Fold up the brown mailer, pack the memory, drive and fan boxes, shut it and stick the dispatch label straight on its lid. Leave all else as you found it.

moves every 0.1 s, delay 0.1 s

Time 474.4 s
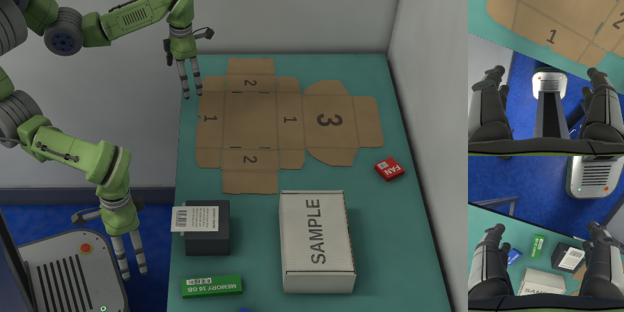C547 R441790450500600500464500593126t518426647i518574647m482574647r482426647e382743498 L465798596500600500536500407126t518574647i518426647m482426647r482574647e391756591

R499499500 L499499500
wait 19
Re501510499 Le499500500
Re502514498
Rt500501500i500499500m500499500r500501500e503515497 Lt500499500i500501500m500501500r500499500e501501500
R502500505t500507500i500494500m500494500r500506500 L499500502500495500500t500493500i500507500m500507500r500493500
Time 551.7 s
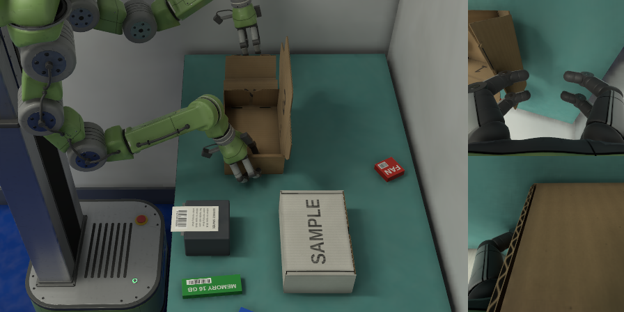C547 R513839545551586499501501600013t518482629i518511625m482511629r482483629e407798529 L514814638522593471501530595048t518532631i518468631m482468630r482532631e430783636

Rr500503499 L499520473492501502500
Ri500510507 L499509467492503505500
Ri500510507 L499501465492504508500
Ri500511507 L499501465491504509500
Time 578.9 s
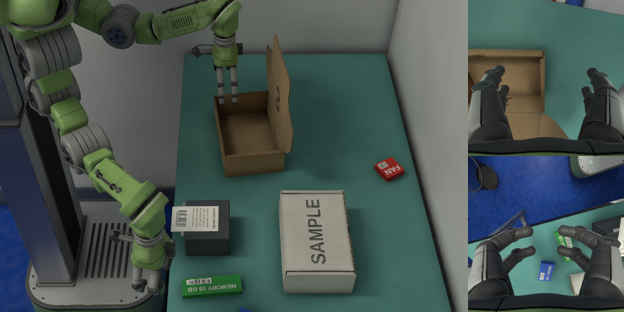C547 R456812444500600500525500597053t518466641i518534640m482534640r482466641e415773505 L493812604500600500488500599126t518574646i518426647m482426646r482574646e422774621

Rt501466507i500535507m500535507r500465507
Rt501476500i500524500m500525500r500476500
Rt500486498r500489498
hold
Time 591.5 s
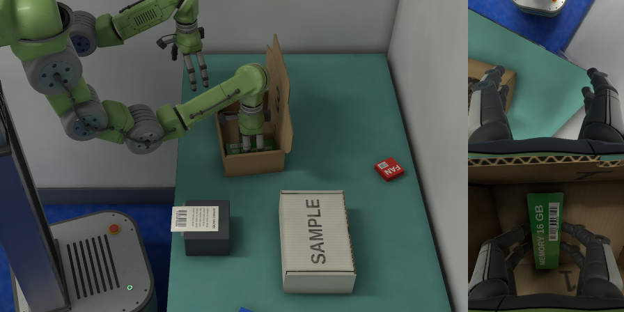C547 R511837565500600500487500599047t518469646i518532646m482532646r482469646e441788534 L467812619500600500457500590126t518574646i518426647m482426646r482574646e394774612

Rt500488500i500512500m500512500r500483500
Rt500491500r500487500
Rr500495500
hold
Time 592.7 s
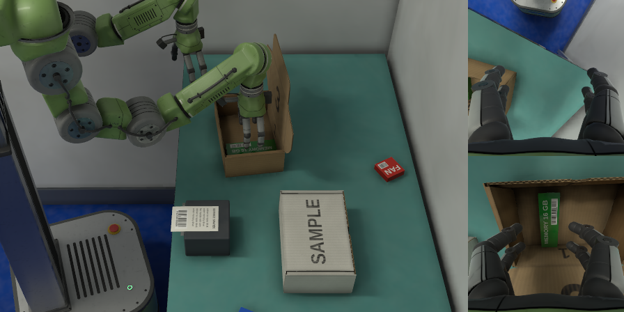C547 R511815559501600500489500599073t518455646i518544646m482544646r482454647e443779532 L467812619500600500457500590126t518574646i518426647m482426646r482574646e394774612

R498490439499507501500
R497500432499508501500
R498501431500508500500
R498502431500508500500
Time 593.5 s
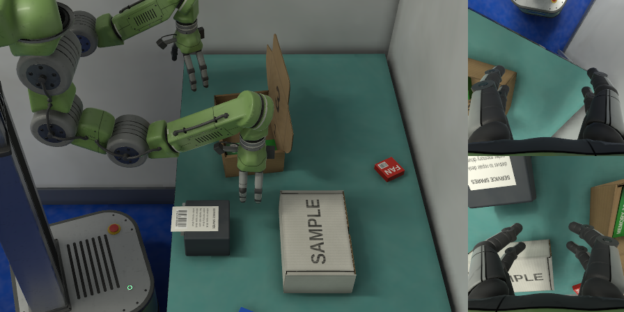C547 R510813504500600501510499599073t518455646i518544646m482544646r482454647e438778512 L467812619500600500457500590126t518574646i518426647m482426646r482574646e394774612

R498501432499508500500
R498501432499508500500
R497501433499507500500
R497501432498507500500
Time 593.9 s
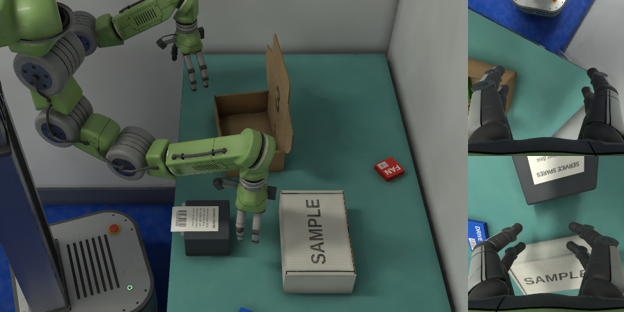C547 R509814475500600501521499598073t518455646i518544646m482544646r482454647e441777501 L467812619500600500457500590126t518574646i518426647m482426646r482574646e394774612

R497500433499508500500
R498500433499508500500
R498500434499508499500
R498500438499507499500
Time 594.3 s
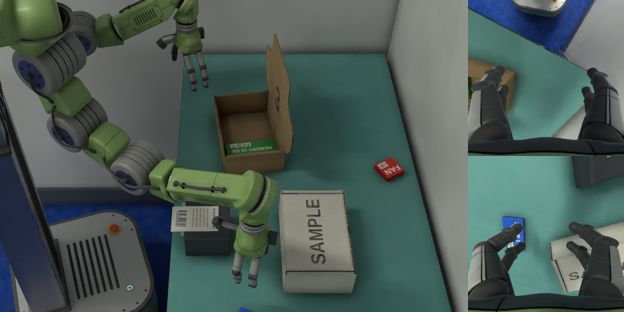C547 R509815447500600501532499595073t518455646i518544646m482544646r482454647e447773487 L467811619500600500457500590126t518574646i518426647m482426646r482574646e394774612

R497499445499506499500
R498499458498505500500
R498499471498504500500
R499499485
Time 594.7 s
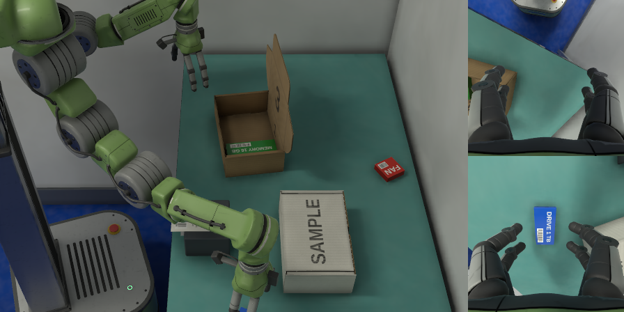C547 R508816428499600500539500592073t518455646i518544646m482544646r482454647e450768477 L467811619500600500457500590126t518574646i518426647m482426646r482574646e394774612

hold
hold
hold
hold
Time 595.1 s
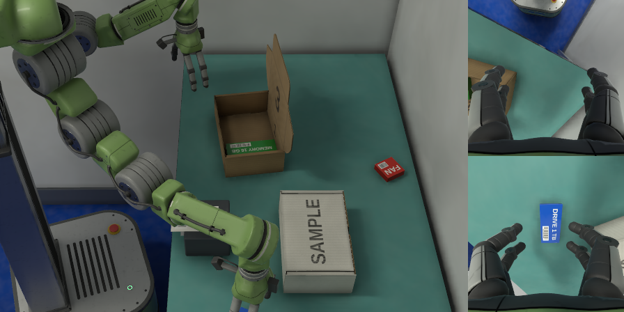C547 R508815427500600500540501592073t518455646i518544646m482544646r482454647e451768476 L467812619500600500457500590126t518574646i518426647m482426646r482574646e394774612

hold
R499498501
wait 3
R502508502t500502500i500497500m500497500r500502500
R505518503500501499500t500506500i500492500m500492500r500508500
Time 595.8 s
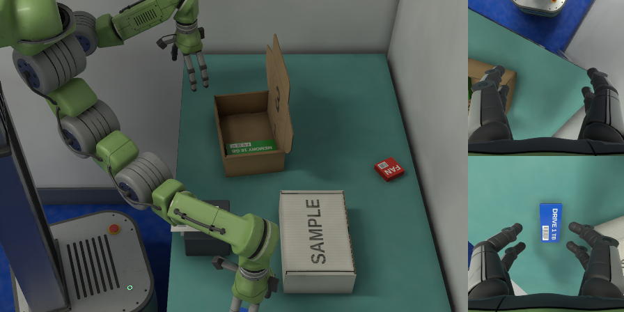C547 R508815427500600499540501592073t518455646i518544646m482544646r482454647e451768476 L467812619500600500457500590126t518574646i518426647m482426646r482574646e394774612

R507527504t500502500i500498500m500498500r500502500
R508531504500501500500i500501500m500501500
R506530503500501500500r500498500
R502526502
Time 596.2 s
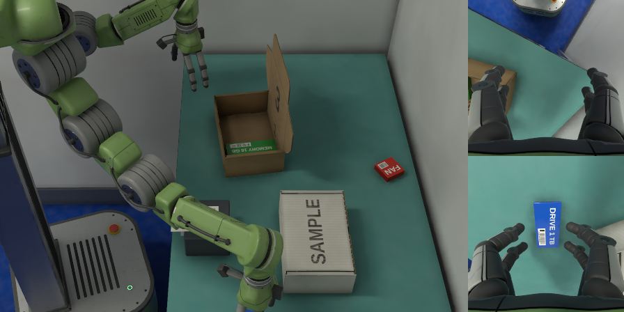C547 R512828428499600500541500591067t518458646i518541646m482541646r482458647e452771476 L467812619500600500457500590126t518574646i518426647m482426646r482574646e394774612

R500523501
R499519501
R499511501
hold
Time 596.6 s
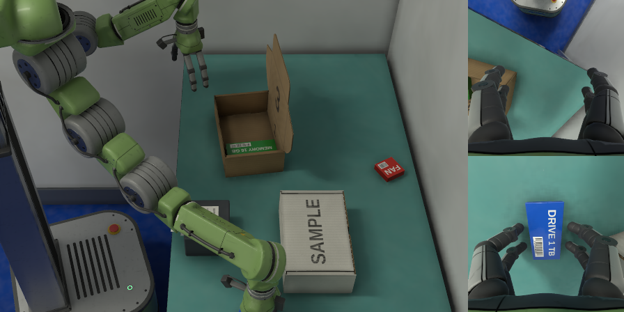C547 R512836428500600500541500591069t518457646i518542646m482542646r482457647e452772477 L467811619500600500457500590126t518574646i518426647m482426646r482574646e394774612

hold
hold
Rt500505500i500495500m500495500r500505500
hold
Rt500505500i500495500m500495500r500505500
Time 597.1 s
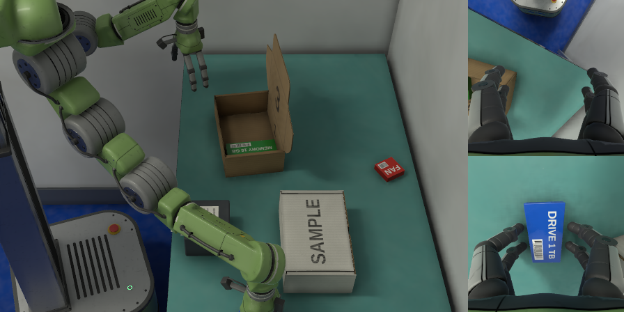C547 R512838428500600500541500591064t518460646i518540646m482540646r482459647e452772477 L467812619500600500457500590126t518574646i518426647m482426646r482574646e394774612

Rt500505500i500495500m500495500r500505500
Rt500505500i500495500m500495500r500505500
Rt500505500i500495500m500495500r500505500
Rt500499500i500500501m500500501r500505500
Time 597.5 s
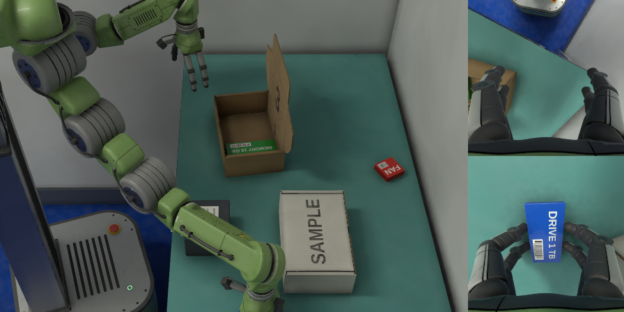C547 R512838428500600500541500591053t518466647i518535646m482535646r482465647e452772477 L467812619500600500457500590126t518574646i518426647m482426646r482574646e394774612

Rt500502500i500496500m500496500
Rt500507499i500490498m500490498r500509498
Rt500511498i500484497m500484497r500515497
Rt500511498i500484497m500484497r500516497
Ri500485497m500485497
Rr500515497
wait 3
R498493501
R498483501
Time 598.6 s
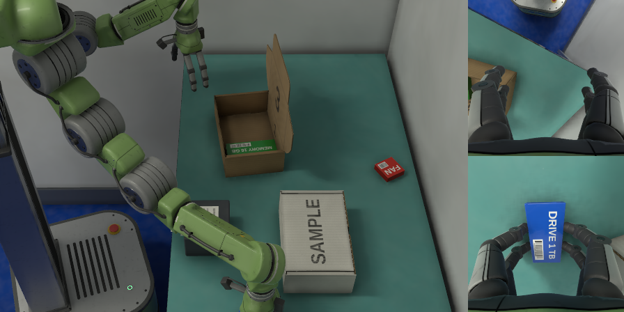C547 R512837428500600500541500591050t518467647i518533646m482533646r482467647e452773477 L467812619500600500457500590126t518574646i518426647m482426646r482574646e394774612

R499469500
R499456500
R499450509500499500500
R498450523500498500500
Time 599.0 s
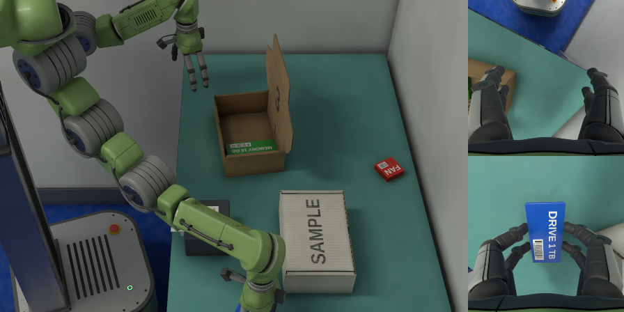C547 R512824428500600500541500591050t518467647i518533646m482533646r482467647e452770477 L467812619500600500457500590126t518574646i518426647m482426646r482574646e394774612

R498462540500496500500
R498481557501494501500
R498495568501493501500
R497500571501493501500
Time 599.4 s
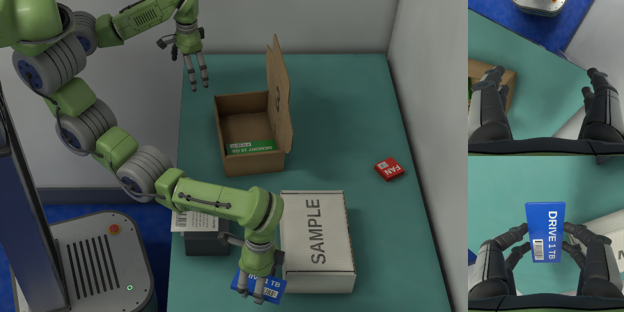C547 R512811447501600499535500594050t518467647i518533646m482533646r482467647e448773489 L467812619500600501457499590126t518574646i518426647m482426646r482574646e394774612

R497500571501493501500
R497500571501493501500
R497500571501493501500
R497500572501493500500
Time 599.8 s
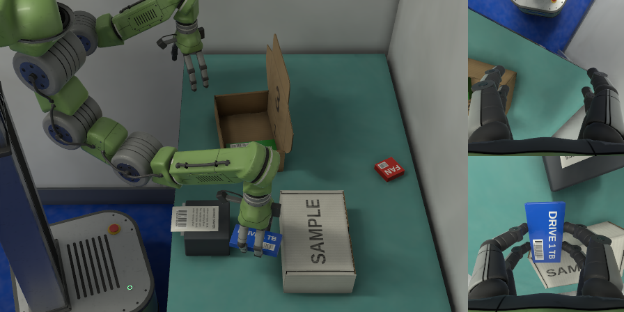C547 R511811476500600499526501597050t518467647i518533646m482533646r482467647e442776503 L467812619500600501457500590126t518574646i518426647m482426646r482574646e394774612

R497500572501492500500
R498500572500492501500
R498500571500493501500
R497500571501493500500
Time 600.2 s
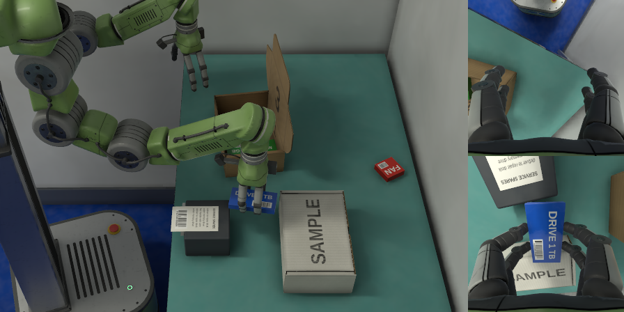C547 R510812506500600499515501599050t518467647i518533646m482533646r482467647e438777515 L467812619500600501457500590126t518574646i518426647m482426646r482574646e394774612

R496500570501493500500
R497499571501493500500
R498499571501493500500
R497500571501493500500
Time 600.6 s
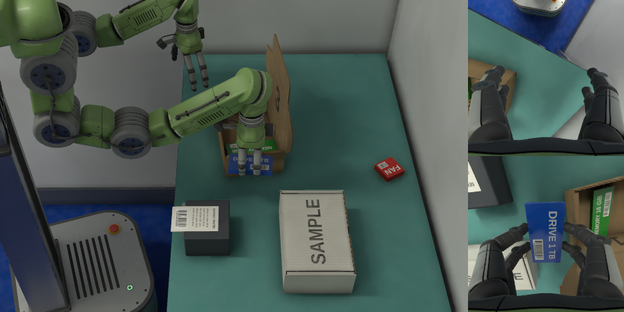C547 R509811535500600499505501600050t518467647i518533646m482533646r482467647e439777525 L467811619500600501457500590126t518574646i518426647m482426646r482574646e394774612

R497500570501493500500
R497499570501492500500
R498499567501493500500
R498499562501494500500
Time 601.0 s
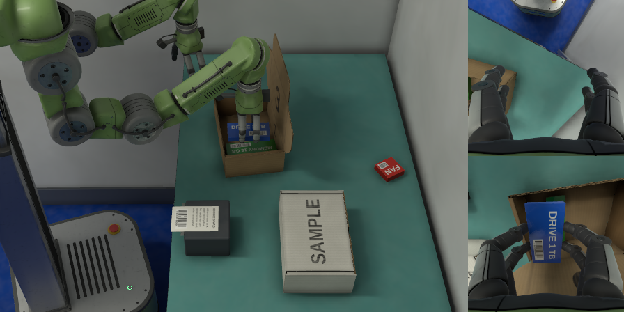C547 R509812565500600499494501600050t518467647i518533646m482533646r482467647e444776537 L467812619500600500457500590126t518574646i518426647m482426646r482574646e394774612

R497499552501495500500
R497499539501495499500
R498499523
R499498509
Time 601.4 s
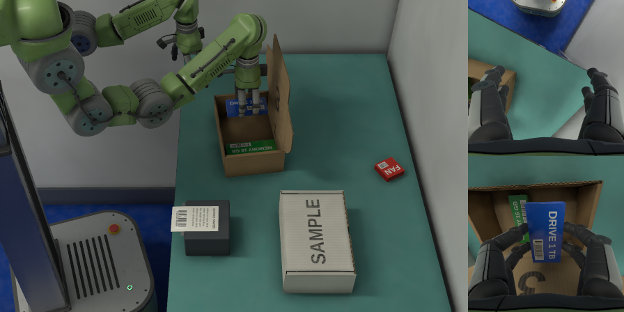C547 R508812585500600499487501599050t518467647i518533646m482533646r482467647e447775546 L467812619500600500457500590126t518574646i518426647m482426646r482574646e394774612

R499498501501500500500
hold
hold
hold
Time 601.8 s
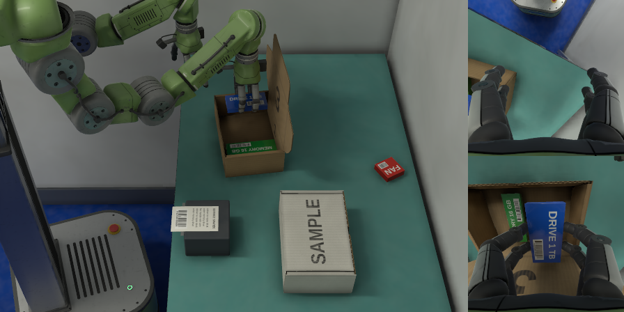C547 R508812586500600500487500599050t518467647i518533646m482533646r482467647e447775546 L467812619500600500457500590126t518574646i518426647m482426646r482574646e394774612

hold
R500500498
hold
hold
hold
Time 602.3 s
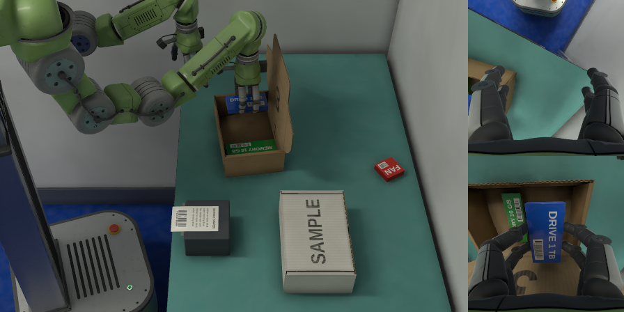C547 R508812586500600500487500599050t518467647i518533646m482533646r482467647e447775546 L467812619500600500457500590126t518574646i518426647m482426646r482574646e394774612

R498510499
R498523499
R499535499e495514497
R500541500
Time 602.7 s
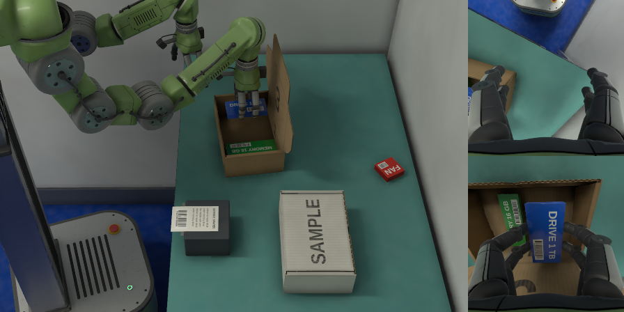C547 R508821586500600499487501599050t518467647i518533646m482533646r482467647e446780545 L467812619500600500457500590126t518574646i518426647m482426646r482574646e394774612

R499539500
R499531499
R499523499
R499517499
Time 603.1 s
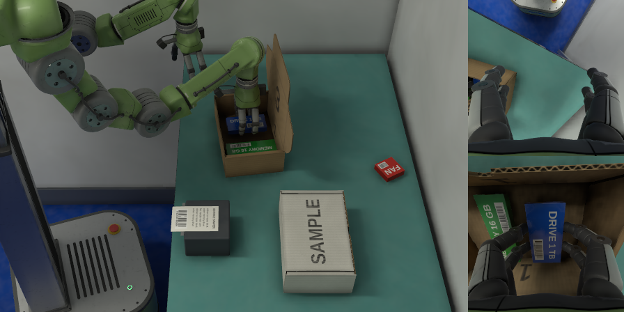C547 R508835585500600499487501599050t518467647i518533646m482533646r482467647e444784544 L467812619500600500457500590126t518574646i518426647m482426646r482574646e394774612

R499508500
R499502499
hold
hold
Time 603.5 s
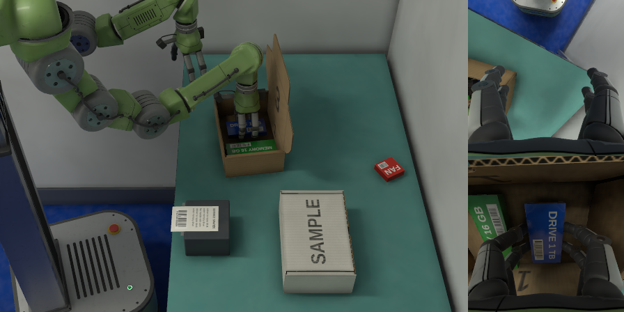C547 R508837586500600500487500599050t518467646i518533646m482533646r482467646e444785544 L467812619500600500457500590126t518574646i518426647m482426646r482574646e394774612

R500499500
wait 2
R499500499
Rt500509498i500488498m500488498r500513497
Rt500504499i500495499m500495499r500506499
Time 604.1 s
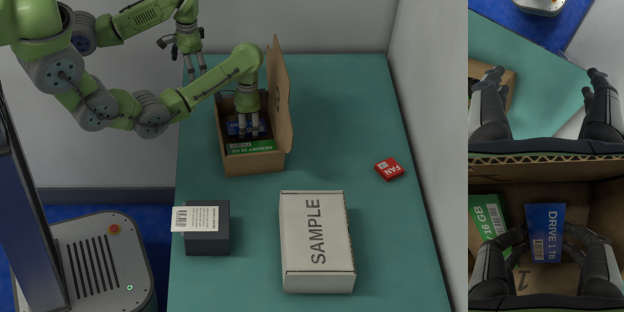C547 R508837586500600500487500599051t518466646i518534646m482534646r482466646e444785544 L467812619500600500457500590126t518574646i518426647m482426646r482574646e394774612

Rt500499500i500501500m500501500r500499500
Rt500499500r500499500
Rt500498500i500501500m500501500r500498500
Rt500498500i500502500m500502500r500498500
Rt500495500i500504500m500504500r500496500
Rt500491500i500510500m500510500r500491500
Ri500508500
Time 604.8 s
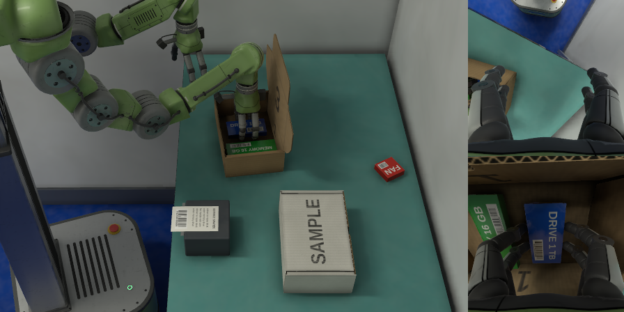C547 R508837585500600500487500599064t518460647i518539646m482539646r482461647e444785544 L467812619500600500457500590126t518574646i518426647m482426646r482574646e394774612

Rm500506500
Rm500502500
hold
R499498500
R499491500
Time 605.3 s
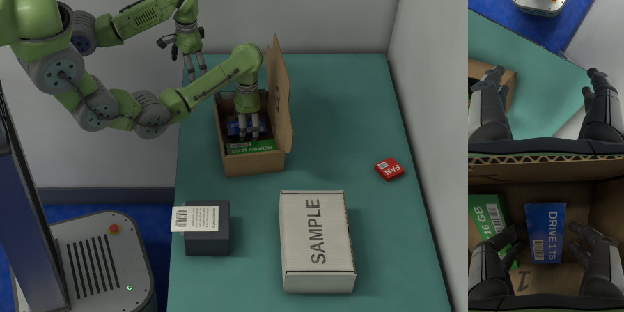C547 R508837586500600500487500599073t518455646i518544646m482545646r482456646e444785544 L467812619500600500457500590126t518574646i518426647m482426646r482574646e394774612

R498482500
R498470499
R499459498
R501452490
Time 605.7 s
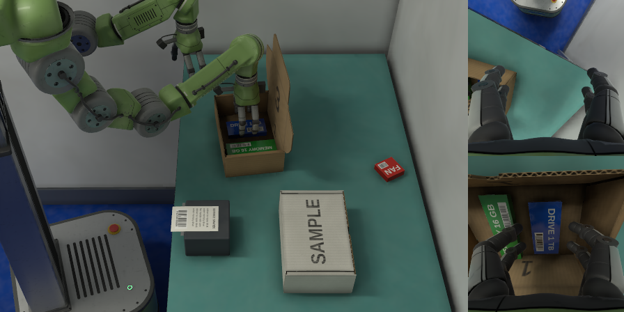C547 R508825585501600500487500599073t518455646i518544646m482545646r482456646e445782544 L467812619500600500457500590126t518574646i518426647m482426646r482574646e394774612

R503453478
R506467460500499501500
R509485443
R510497434
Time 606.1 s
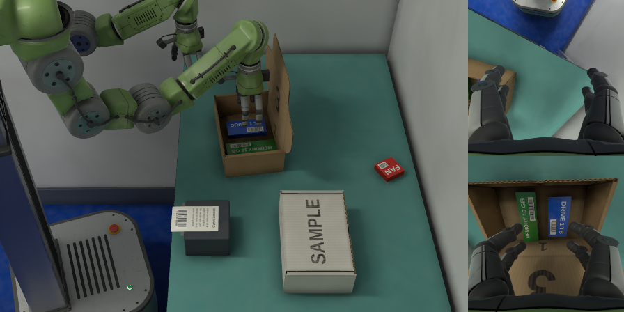C547 R511812570500600500486500599073t518455646i518544646m482545646r482456646e446776538 L467812619500600500457500590126t518574646i518426647m482426646r482574646e394774612

R511500432499499500500
R511500433
R510500434
R510499434499499500500
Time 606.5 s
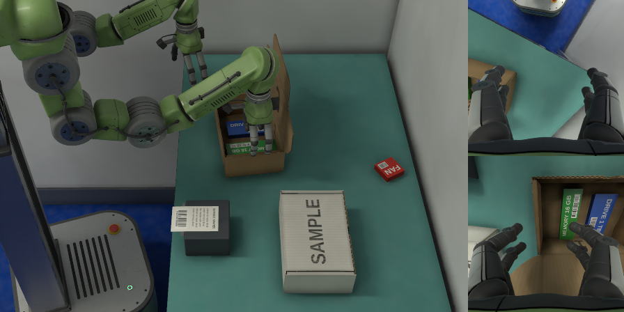C547 R516812542500600500485500599073t518455646i518544646m482545646r482456646e445776526 L467812619500600500457500590126t518574646i518426647m482426646r482574646e394774612

R511499434
R519499437499499500500
R529499443
R540499449499499500500
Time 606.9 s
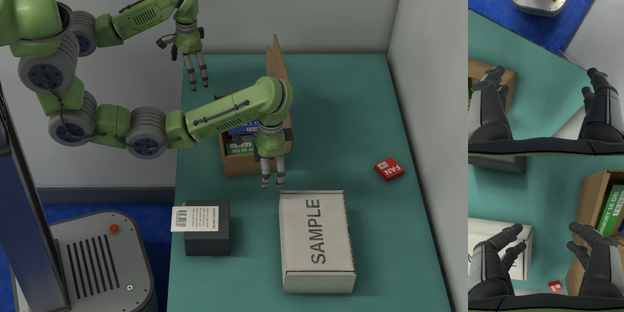C547 R524812516500600500484500599073t518455646i518544646m482545646r482456646e451774516 L467811619500600500457500590126t518574646i518426647m482426646r482574646e394774612

R547499455
R547497462
R543495467
R533495474
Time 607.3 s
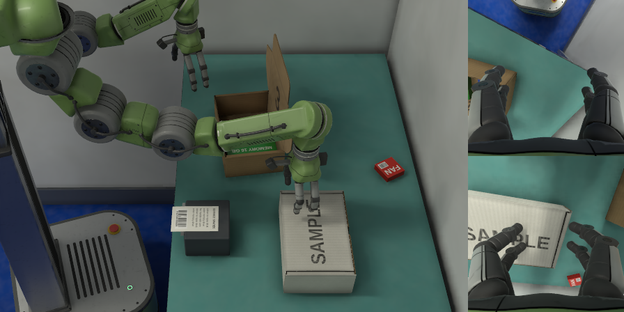C547 R544812499498600500483500599073t518455646i518544646m482545646r482456646e469764508 L467812619500600500457500590126t518574646i518426647m482426646r482574646e394774612

R524495482500499498500
R513497491
R505498498
hold
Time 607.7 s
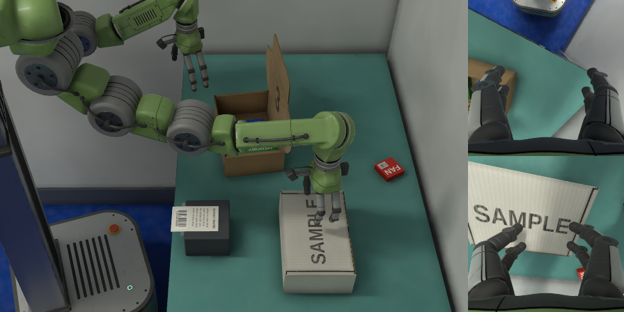C547 R550811493499600500482499598073t518455646i518544646m482545646r482456646e475757505 L467811619500600500457500590126t518574646i518426647m482426646r482574646e394774612

hold
hold
hold
R498498501
R498498502
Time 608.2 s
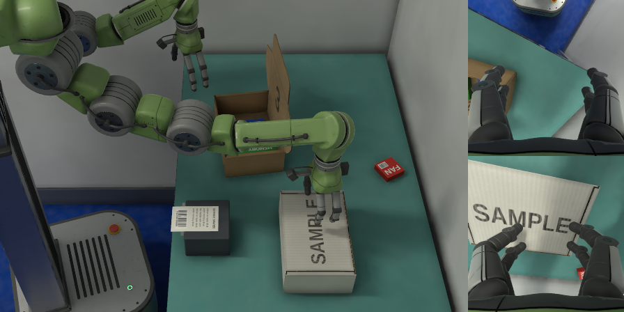C547 R551811493500600500482500598073t518455646i518544646m482545646r482456646e474757505 L467812619500600500457500590126t518574646i518426647m482426646r482574646e394774612

hold
hold
hold
B502499502
B509493512
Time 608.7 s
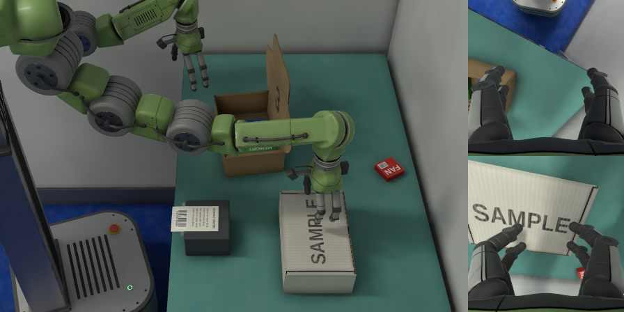C547 R551811494500600500482500598073t518455646i518544646m482545646r482456646e475757506 L467812619500600500457500590126t518574646i518426647m482426646r482574646e394774612

B520484528
B533474544
B542468555
B547465560
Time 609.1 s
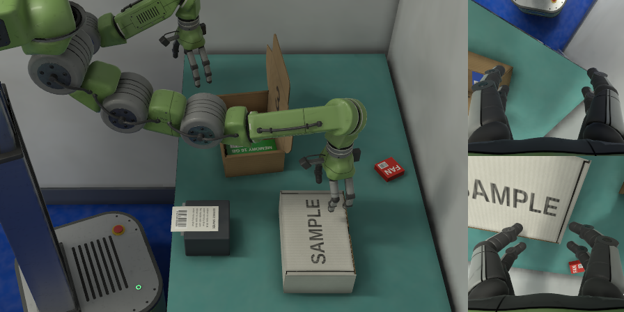C547 R566809507501600500473500596073t518455646i518544646m482545646r482456646e495757513 L471811624501600500449500586126t518574646i518426647m482426646r482574646e403774610

B548464562
B545466559
B539471552
B529478540
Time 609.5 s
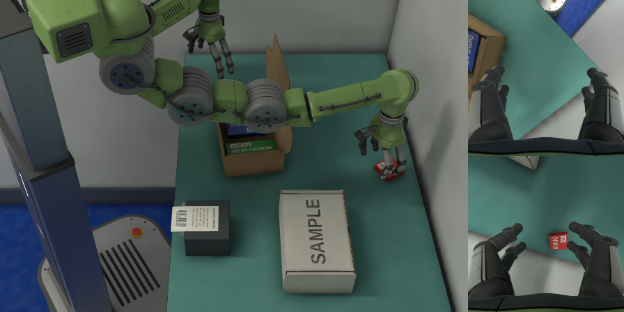C547 R598812536499600500456500590073t518455646i518544646m482545646r482456646e523758529 L484812634499600500435499576126t518574646i518426647m482426646r482574646e415774609

B517487524
hold
hold
hold
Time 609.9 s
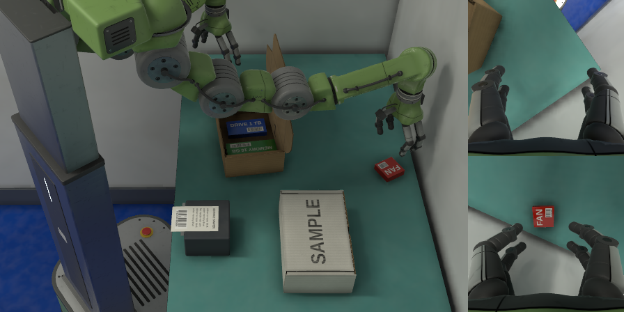C547 R606811548500600500451500587073t518455646i518544646m482545646r482456646e529758534 L486812639500600500430500572126t518574646i518426647m482426646r482574646e418774608

hold
hold
hold
hold
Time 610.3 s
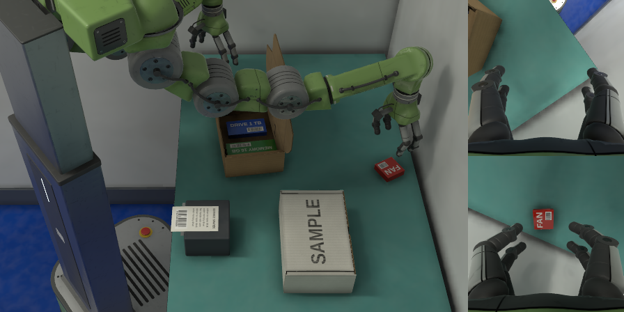C547 R604811547500600500451500587073t518455646i518544646m482545646r482456646e529757534 L485811639500600500430500572126t518574646i518426647m482426646r482574646e419774609

hold
hold
hold
R498510499t500501500i500499500m500499500r500501500
